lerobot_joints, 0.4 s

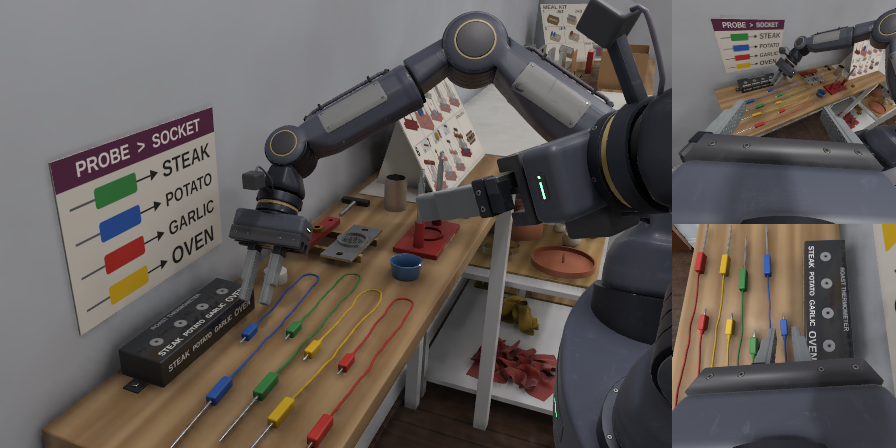R joints -2 59 10 67 14 52 90, 600 12 54, 1 64 -77, 100 -1 0, 21. L joints -10 -49 -22 127 19 58 120, 268 246 340, 69 -59 -41, -61 -78 8, 110. Torso joints 538. Base. Camera 229 741 512, 30 -87 -39, -95 -32 0
{"right_j1.pos": -2.2, "right_j2.pos": 59.2, "right_j3.pos": 10.3, "right_j4.pos": 67.0, "right_j5.pos": 13.7, "right_j6.pos": 52.1, "right_j7.pos": 89.6, "right_grip.pos": 19, "left_j1.pos": -9.8, "left_j2.pos": -49.5, "left_j3.pos": -22.5, "left_j4.pos": 127.4, "left_j5.pos": 19.3, "left_j6.pos": 58.3, "left_j7.pos": 119.7, "left_grip.pos": 100, "t1.pos": 538.0, "forward.pos": 0.0, "left.pos": 0.0, "turn_left.pos": 0.0}

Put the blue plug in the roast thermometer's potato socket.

{"right_j1.pos": -2.4, "right_j2.pos": 59.6, "right_j3.pos": 10.2, "right_j4.pos": 67.5, "right_j5.pos": 13.9, "right_j6.pos": 50.9, "right_j7.pos": 89.8, "right_grip.pos": 19, "left_j1.pos": -9.7, "left_j2.pos": -49.6, "left_j3.pos": -22.4, "left_j4.pos": 127.4, "left_j5.pos": 19.2, "left_j6.pos": 58.4, "left_j7.pos": 119.8, "left_grip.pos": 100, "t1.pos": 537.9, "forward.pos": 0.0, "left.pos": 0.0, "turn_left.pos": 0.0}
